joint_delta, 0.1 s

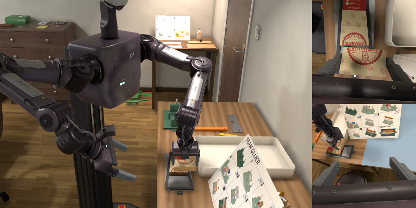R joints 49 120 -64 122 -27 45 -100, 385 -361 1147, 39 66 -64, 70 -66 -26, 110. L joints 79 7 -109 84 -83 -7 105, 402 52 889, -7 25 -97, 90 44 4, 96. Torso joints 832. Base. Camera 860 -1002 1740, -45 78 -44, 86 51 1

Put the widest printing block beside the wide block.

R502501501504500498502500 L498410418406554587526487 B500500500
